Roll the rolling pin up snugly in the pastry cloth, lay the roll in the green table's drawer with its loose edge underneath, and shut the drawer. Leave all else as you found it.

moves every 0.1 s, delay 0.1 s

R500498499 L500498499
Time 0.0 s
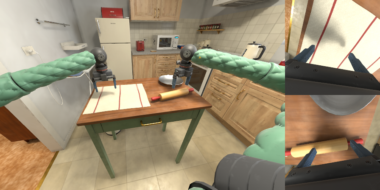C533 R566580399500600500591500541110e667547326 L438584393500600500591500541110e350552305

R497498500500502500500 L499492498
R493498502500505500500 L498482498500501500493
R487497505500508500500 L493479495500506500500e500488499
R483497508500512500496 L486485490500512500493e493479491
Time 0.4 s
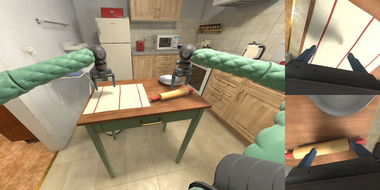C533 R564580400500600499593500536110e666546327 L437579393500600500592500539103e350550305

R480497509501514500500 L480491487500516500500e487483485
R478497510501515500500 L479496486500518500493e487496486
R477497511500516500500 L478498486500519500500
R478498511500516500497 L479498487500519500493
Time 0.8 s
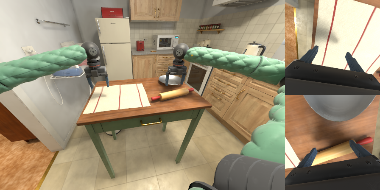C533 R554579405500600499599500513106e659538336 L428576387500600500599500512089e343544297

R478497511500516500500 L479498487500519500500
R478497511500516500500e479481520 L479498486500519500493
R477497511501516500500 L478498485500519500500
R477497511501516500496 L478498485500518500492
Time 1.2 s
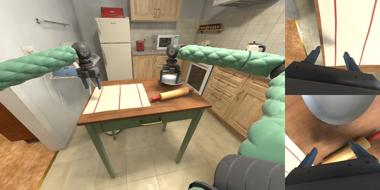C533 R545579411500600500599500488103e652531343 L419576382500600500599500484075e337546289

R478498510500516500500 L479498486500518500500
R479497511500516500500 L479498486500519500493
R478497511501516500500 L479498486500519500500
R478497511501516500496e476485518 L478498486500518500493e490503484
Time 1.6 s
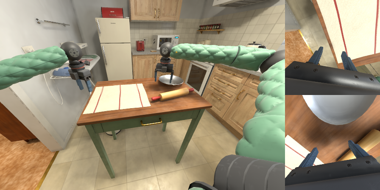C533 R537579415500600499595499468099e646527348 L411576377500600500592500461060e333547284

R477497511501516501500e474485518 L478498486500519500500
R477497510500516501500 L478497486500519500493
R478497511500516500500 L478498486500519500500
R478497511501516500497 L479498486500518500493
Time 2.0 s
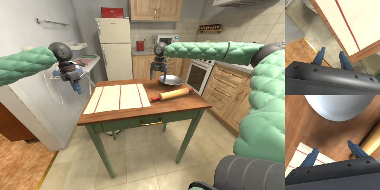C533 R528579420500600499584500446095e638522354 L402576372500600500577500437046e327548276

R477497511501516500500 L479498486500518500500
R478497511500516500500 L479498486500519500494
R479497510500515500500e472489515 L479499487500518500500
R481497509500514500500 L480498487500517500497
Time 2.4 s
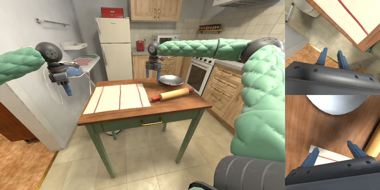C533 R519578426500600499569499428092e629518360 L394576367500600500557500418033e323550267

R484497507501511500500 L484498488500514500500
R489498505501508500497 L488498491500510500500
R493498503500505500497 L493498495500506500500
R497498500500502500497
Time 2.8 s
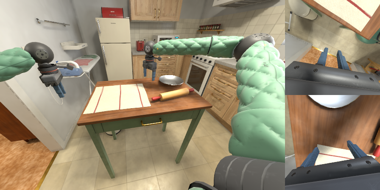C533 R513578429500600500557500418091e622515363 L387575363500600500541500409030e320551261

hold
L500499499500500500500
hold
R500498499
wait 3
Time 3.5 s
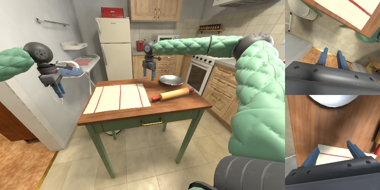C533 R512578429500600500557500418089e621514363 L387575363500600500540500408030e319551261

hold
hold
R500497498 L500498498
R500497497 L500497497
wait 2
L499499499
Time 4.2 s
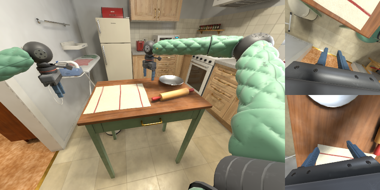C533 R512578429500600500557500418089e621514363 L387575362500600500540500408030e319551260

hold
B493504491
B481513475
B469522458
B461528447
